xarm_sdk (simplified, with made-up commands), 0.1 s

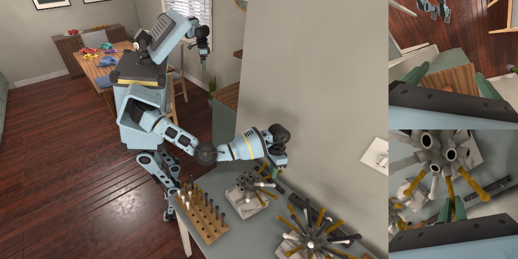R 572 -459 983, -1 -23 -97, -6 97 -22, 11. L 341 291 1216, 0 0 -100, 0 100 0, 110. Base. Camera 215 -1002 1742, 2 77 -64, 100 -7 -6
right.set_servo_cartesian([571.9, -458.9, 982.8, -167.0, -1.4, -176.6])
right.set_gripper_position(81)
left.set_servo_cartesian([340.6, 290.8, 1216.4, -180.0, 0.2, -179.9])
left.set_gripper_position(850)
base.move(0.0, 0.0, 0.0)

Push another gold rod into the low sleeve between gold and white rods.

right.set_servo_cartesian([570.9, -458.7, 980.9, -166.9, -1.6, -176.6])
right.set_gripper_position(0)
left.set_servo_cartesian([340.5, 290.7, 1216.3, -180.0, 0.1, -179.9])
base.move(-0.1, 0.0, 0.0)
